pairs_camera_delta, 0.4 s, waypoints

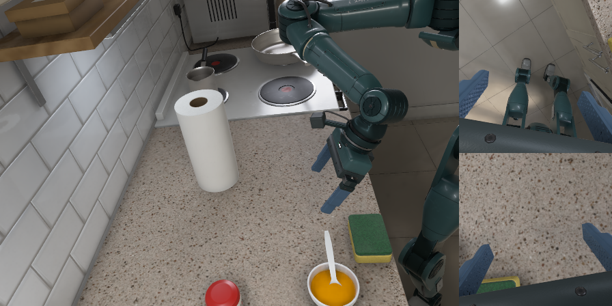R 194 68 744, -35 72 61, 2 -64 77, 110. L 429 60 426, 17 77 62, -63 -40 67, 110. Camera 621, -17 -77 -62

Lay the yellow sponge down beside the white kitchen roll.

R: position x=+92 y=+50 z=-86 rotation rx=-0.5 ry=+5.7 rz=-4.1 | L: position x=+0 y=+0 z=+0 rotation rx=+0.1 ry=+0.0 rz=+0.0
